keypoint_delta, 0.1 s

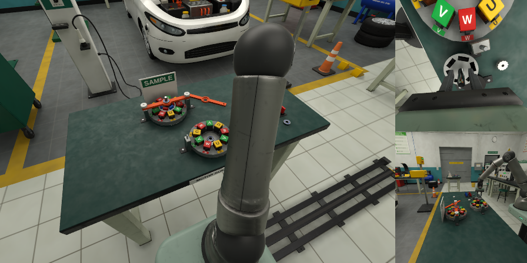R 236 600 536, 0 100 0, -20 0 98, 34. Camera 671, 0 76 66, 100 0 0

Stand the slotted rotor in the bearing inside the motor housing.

R500500500493499533507499467
